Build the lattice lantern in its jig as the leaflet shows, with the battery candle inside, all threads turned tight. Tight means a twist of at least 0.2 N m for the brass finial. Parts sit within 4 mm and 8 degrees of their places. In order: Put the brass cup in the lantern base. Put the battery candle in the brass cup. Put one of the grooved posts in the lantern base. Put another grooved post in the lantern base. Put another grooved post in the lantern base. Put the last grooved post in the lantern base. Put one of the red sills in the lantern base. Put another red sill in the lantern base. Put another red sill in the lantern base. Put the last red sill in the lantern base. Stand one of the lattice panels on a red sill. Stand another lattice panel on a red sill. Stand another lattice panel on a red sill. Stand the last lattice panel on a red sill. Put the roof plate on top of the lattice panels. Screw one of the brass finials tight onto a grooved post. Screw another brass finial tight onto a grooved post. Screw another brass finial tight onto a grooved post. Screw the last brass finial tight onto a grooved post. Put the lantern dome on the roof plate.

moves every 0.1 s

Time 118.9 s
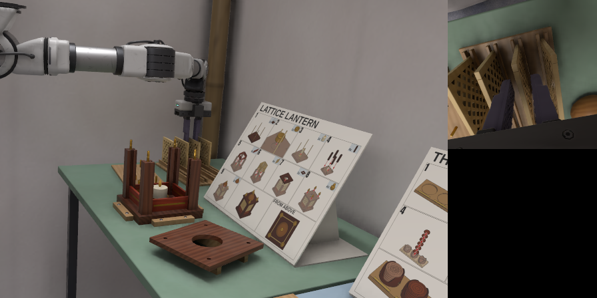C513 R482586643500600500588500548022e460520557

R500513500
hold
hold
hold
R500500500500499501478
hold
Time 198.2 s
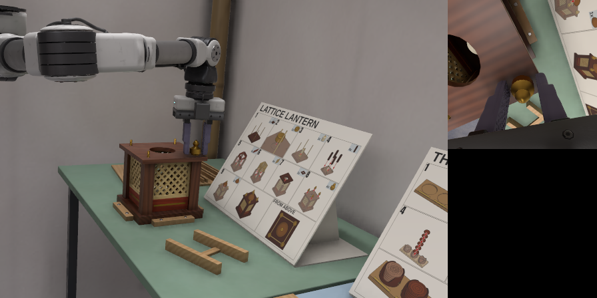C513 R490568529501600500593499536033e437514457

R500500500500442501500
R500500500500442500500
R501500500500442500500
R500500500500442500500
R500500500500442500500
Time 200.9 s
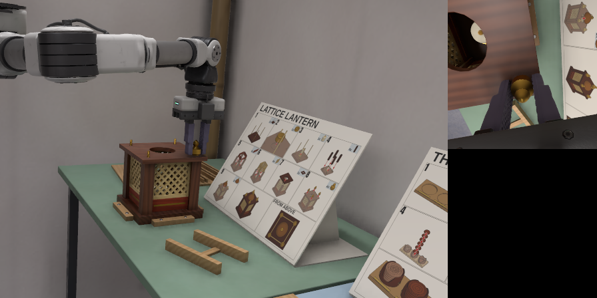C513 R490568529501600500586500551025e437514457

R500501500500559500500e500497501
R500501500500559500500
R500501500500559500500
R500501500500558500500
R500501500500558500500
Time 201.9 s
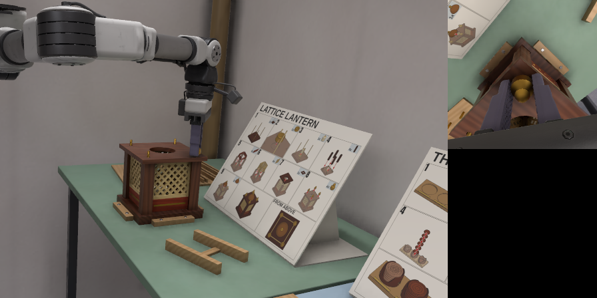C513 R490568529500600500479500402025e436506457

R500501500500559500500
R500501500500559500500
R500501500499559500500
R500501500499558500500
R500501500500554500500
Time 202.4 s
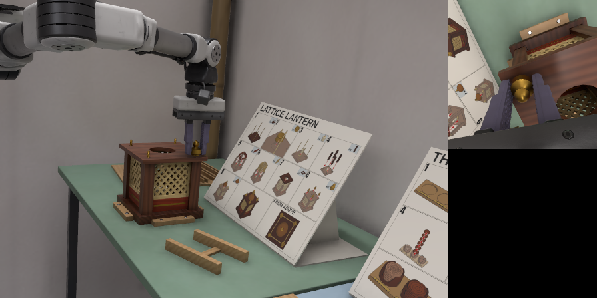C513 R490568529501600500403501475025e436500459

R500501499500534500500
R500501499500512500500
R500501500500502500500
hold
R500501500500500500510
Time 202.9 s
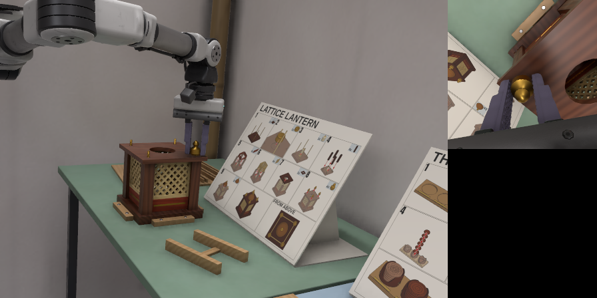C513 R490568529501600500400501505025e435498459

R500501499500499500508
hold
R500500500500498500500
R500500500500494500500e501504500
R500500500500475500500
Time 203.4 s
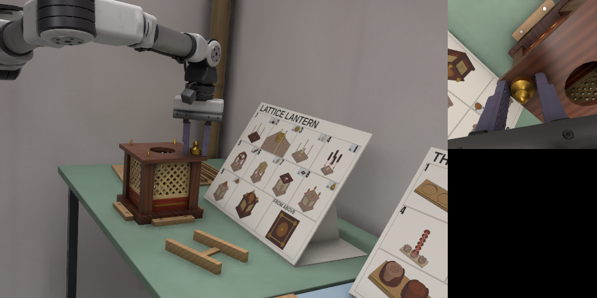C513 R490569529500600500400500501033e435498459

R500500500500455500500
R500499501500445500500
R500500500500443500500e502513498
R501500500500443500500
R500500500500443500500
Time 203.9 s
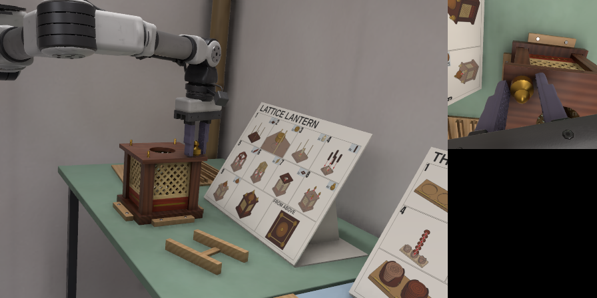C513 R490568529500600500442500418033e436504458

R500500500500443500500
R500500500500444500500
R500500500500444500500
R500500500500443500500e501510499
R500500500500443500500
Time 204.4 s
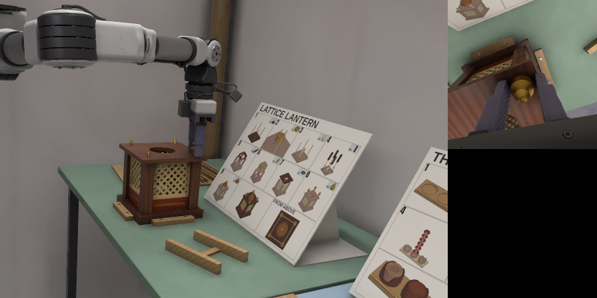C513 R490568529501600500544500410033e437509457

R500500500500443500500
R500500500500443500500
R500500500500443501500
R500500500500443501500
R500500500500443500500
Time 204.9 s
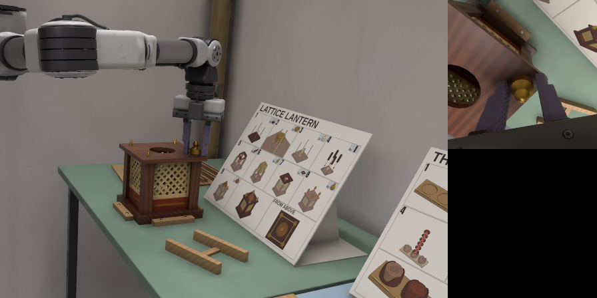C513 R490568529500600500599500485033e437512457

R500500500500443500500e501508500
R500500500500443500500
R500501500500443500500
R500500500500444500500
R500500500500444500500
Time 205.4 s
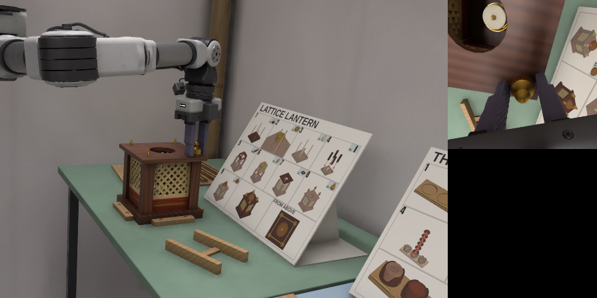C513 R490568529501600500552500585033e437516457

R500500500500443501500
R500500500500443501500
R500500500500447500500
R500500500500467500500
R500500500500488500500
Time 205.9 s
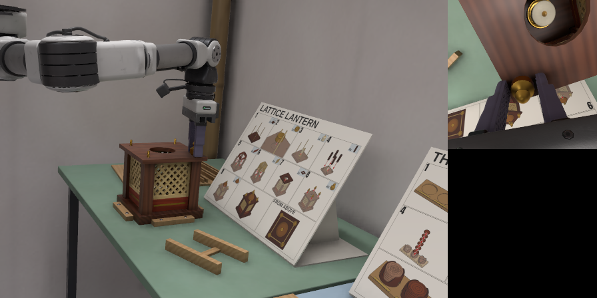C513 R490568529500600500464500593033e438518457

hold
hold
R500500500500500500487
hold
hold
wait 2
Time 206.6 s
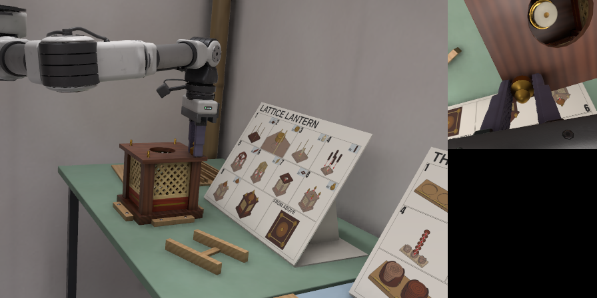C513 R490568529500600500462500592025e438518457

hold
R500500500500504500500
R500500500500524500494e501502501
R500500500500545500500
R500500500500555500500
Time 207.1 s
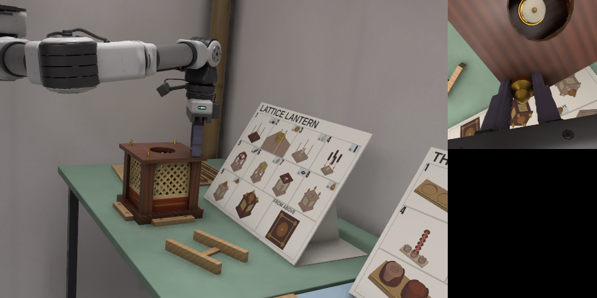C513 R490568529500600500495500600025e438518457

R500500500500557500500
R500500500500557500500
R500500500500556500500
R500500500499556500500
R500500500499557500500e500497500
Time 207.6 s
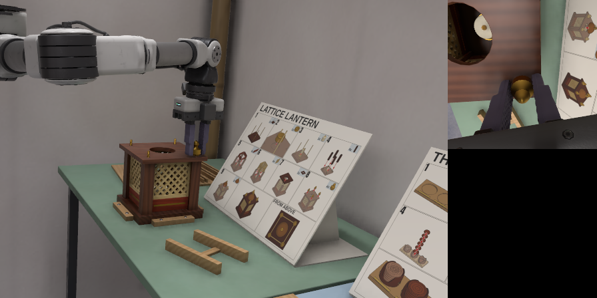C513 R490568529500600500585500553025e437514457

R500500500500557500500
R500500500500557500500
R500500500500557500500
R500500500500557500500
R500500500500557500500
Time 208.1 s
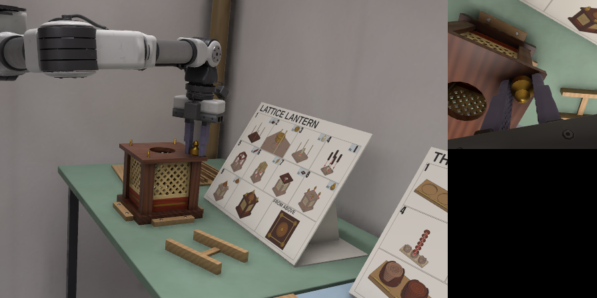C513 R490569529500600500587500451025e437512457

R500500500499554500500
R500500500499544500500
R500500500500533500500
R500500500500527500500
R500500500500526500500e500500500
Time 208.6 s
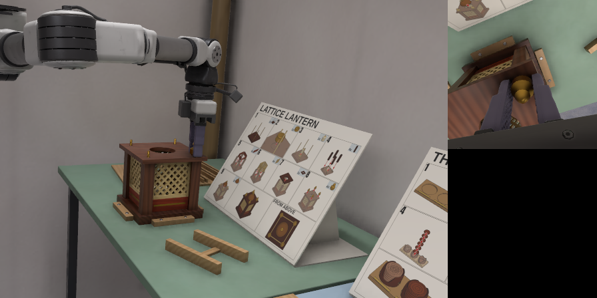C513 R490569529500600500533500406025e437508457

R500500500500526500500
R500500500500526500500
R500500500500526500500
R500500500499526500500
R500500500499526500500
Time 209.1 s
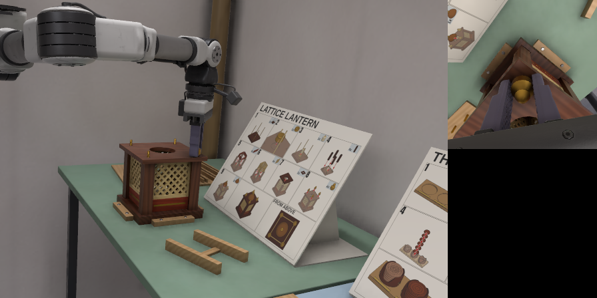C513 R490569529500600500480500402025e436507457

R500500500500526500500
R500500500500526500500
R500500500500525500500
R500500500500492500500
hold
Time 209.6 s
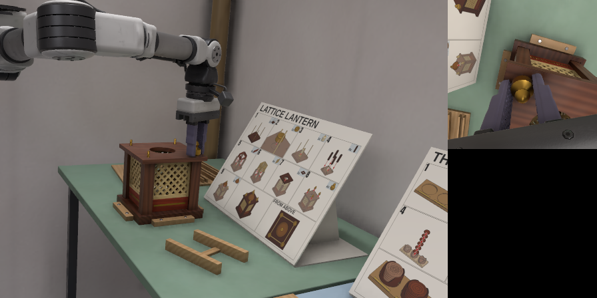C513 R490569529500600500453500412025e436505458

hold
hold
hold
R500500500500504500500
R500500500500508500500
R500500500500507500500
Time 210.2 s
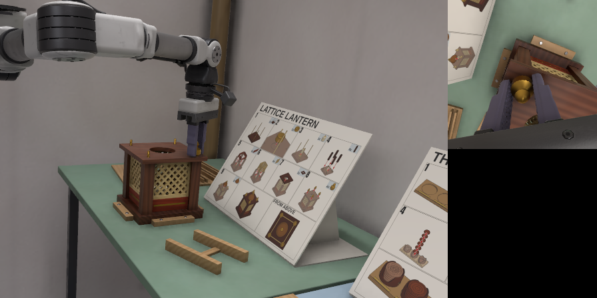C513 R490569529500600500454500411025e436505458

hold
hold
R500500500500501500517
hold
hold
hold
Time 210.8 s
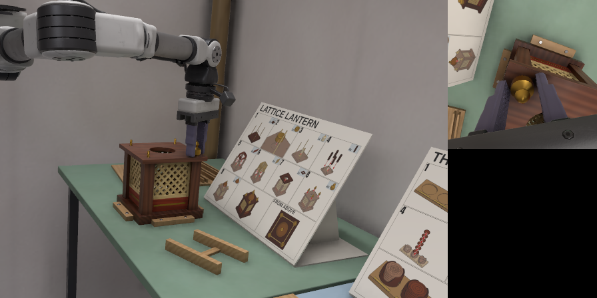C513 R490569529500600500452500412033e436505458

hold
hold
R500498500
R500488500
R500477500
R498465503500497500500
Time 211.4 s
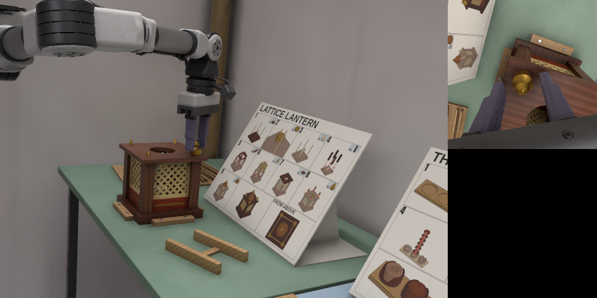C513 R490563529500600500451500413042e436502458

R493461508500492500500
R483472522500479500500
R474490535500467500500
R470507541500462500500e518510514
R470518541500462500500
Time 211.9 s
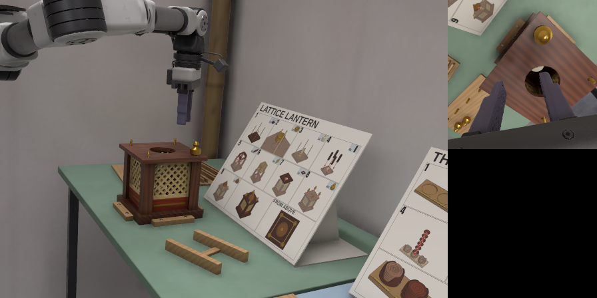C513 R479553543501600500494500400042e439499463

R470522540500462501500
R469522540500462501500
R469522541501462500500
R470522541501462500500
R469521541500462500500
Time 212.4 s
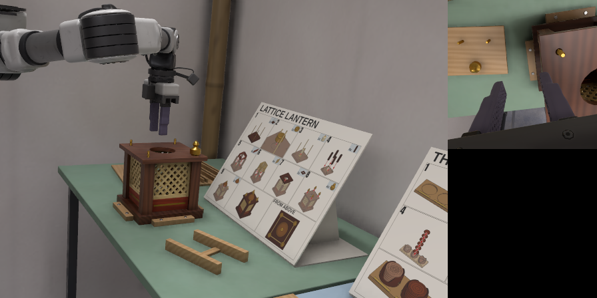C513 R462566565500600500561500421042e451506476

R469522540500462500500
R471526538501464500500
R474531534501467501500e519523535
R480538526500475501500
R487542518500484500500
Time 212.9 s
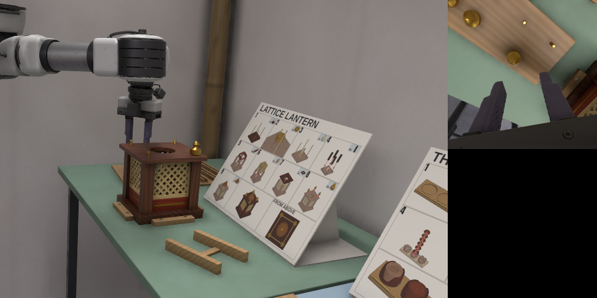C513 R448582583500600499596500473042e462516495

R493536509501492500500
R497526503501497500500
R499514501
R500504500
hold
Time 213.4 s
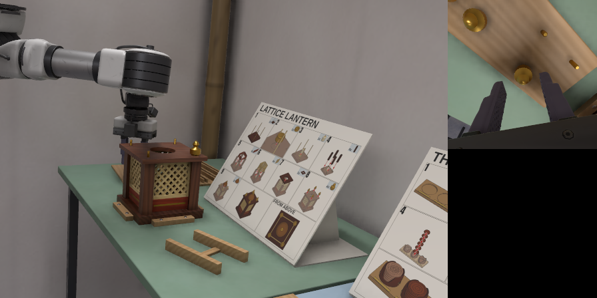C513 R446594586500600500598500480042e463522499

hold
R500510498
R500521496
R500524497
R500521499
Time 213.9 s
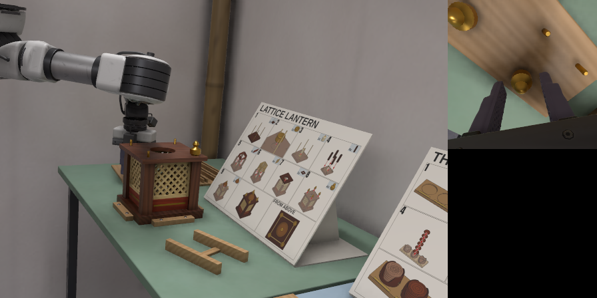C513 R446602585500600500598500480042e463525498

R500512500
R500504500
hold
hold
R500500500500500499478
hold
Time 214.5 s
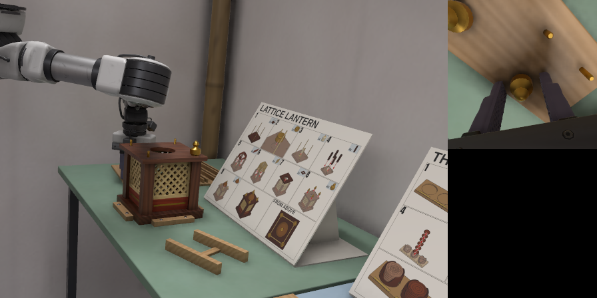C513 R446604585501600500598499480042e463527499

hold
hold
hold
hold
R500498500
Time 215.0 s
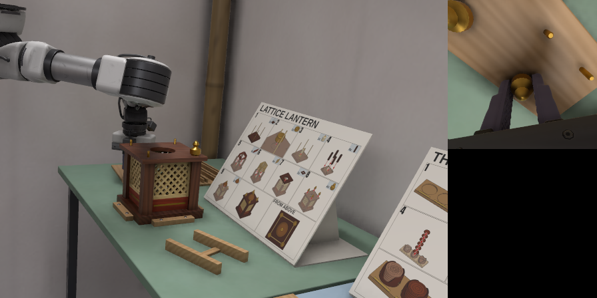C513 R446604585501600500598499480025e463527499

R500489500500500500494
R500477500
R500463499500499500500
R501453496500496501500
R504451488499488501500e494478484
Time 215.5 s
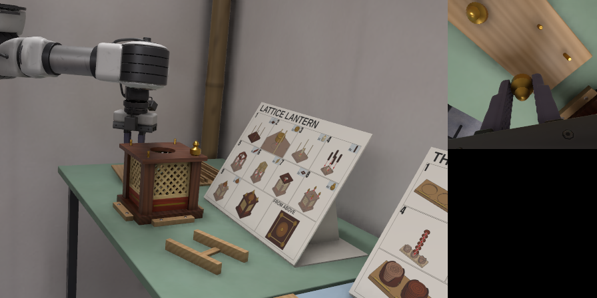C513 R446586583500600500599500485025e462518496

R506454479499480500500
R508461469500471500500
R510469462500464500500
R510475458500460500500
R511478457500459500500e473504459
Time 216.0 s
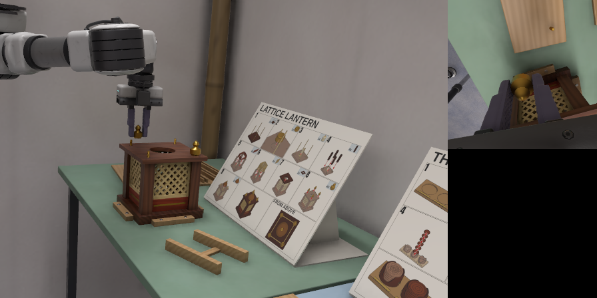C513 R451568564501600500589499545025e453511477

R511480458500459500500
R511480458499459500500
R511480458499459500500
R510480458499459500500e467491470
R511480458500459500500e466490473
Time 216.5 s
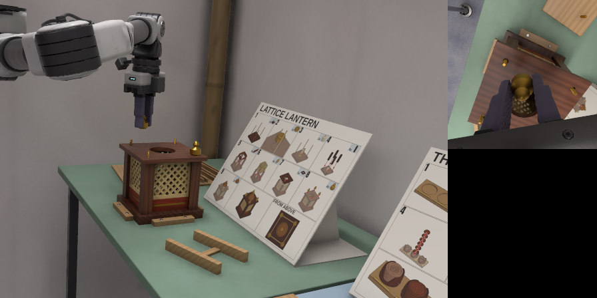C513 R457557541501600500533500595025e437512457

R511479458500459500500e464486475
R511480458500459500500e461479477
R510483458499459500500e465483482
R510495460499461500500e469492485
R509509466500465500500e475504487
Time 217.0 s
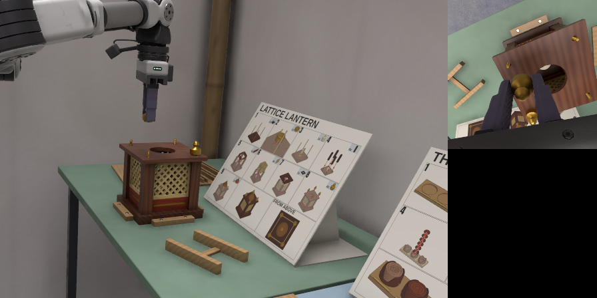C513 R463550519500600500460500592025e418506445

R506517478500478500500
R502519491499490500500
R500513498
hold
hold
hold
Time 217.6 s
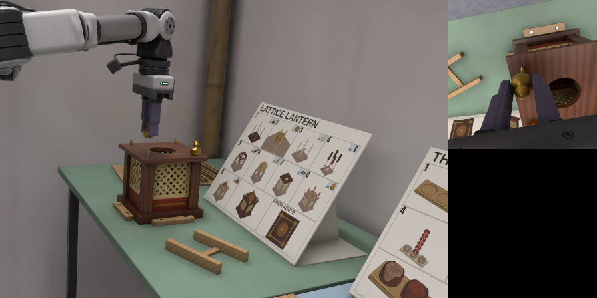C513 R464556515500600500447500585025e414510442

R501507500
R501514501
R501516501501499500500
R500515501
R500512500
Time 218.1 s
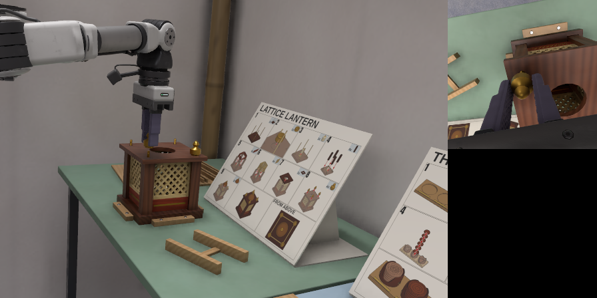C513 R465563515500600500446500584025e414514442

R500508500
R500504500
hold
hold
hold
R500503500
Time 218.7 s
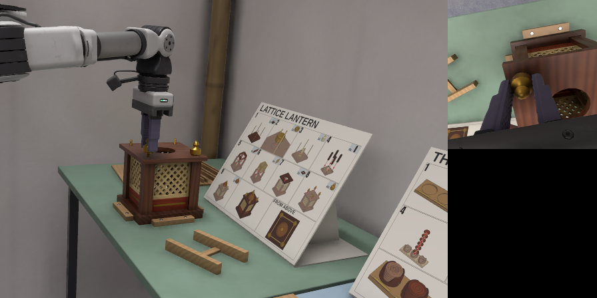C513 R465565515500600500447500584025e414515441

R500505500
R500504500
R500503500500504500500
R500502500500524500500
R500502500500546500500
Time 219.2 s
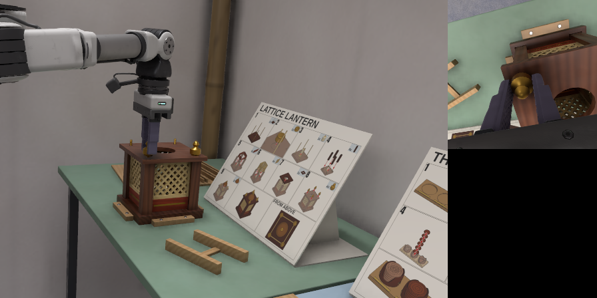C513 R465566515500600500460500591025e414515441

R500502500500557500500
R500502500500560500500
R500502500500560501500
R500502500500559501500
R500502500500559500500
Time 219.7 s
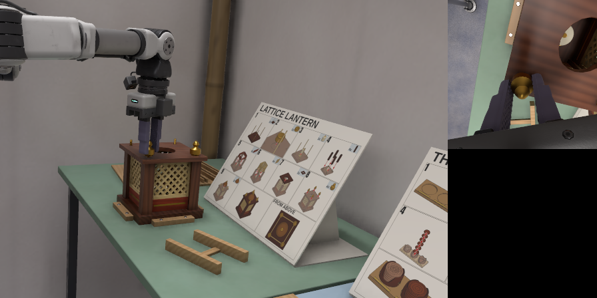C513 R465566515500600501562500578025e413509442

R500502500499560500500
R500502500500560501500
R500502500500559500500
R500502500500559500500
R500502500500560501500
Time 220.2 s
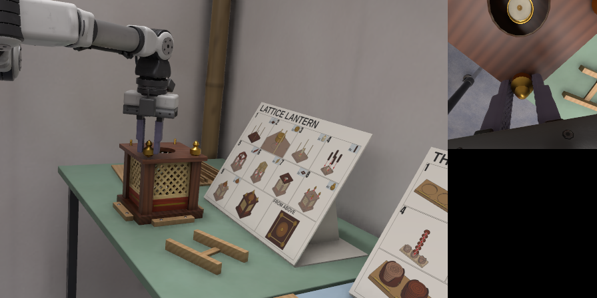C513 R464567515500600500600500491025e411501442

R500502500500560501500
R500502500499559501500
R500502500499559501500
R500502500500560500500e499497501
R500502500500560500500e500501500
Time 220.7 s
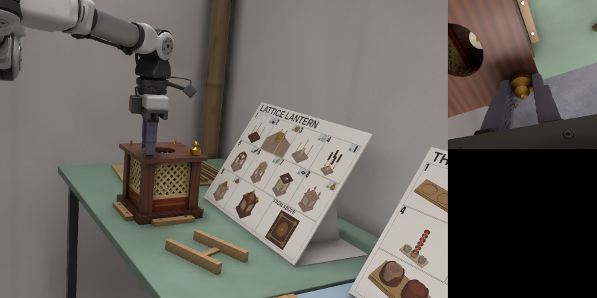C513 R464567515500600500526500403025e411494444

R500502500500560501500
R500502500500560501500e501502500
R500502500499559500500e502504500
R500502500499559501500e502502500
R500502500500560501500e502503500
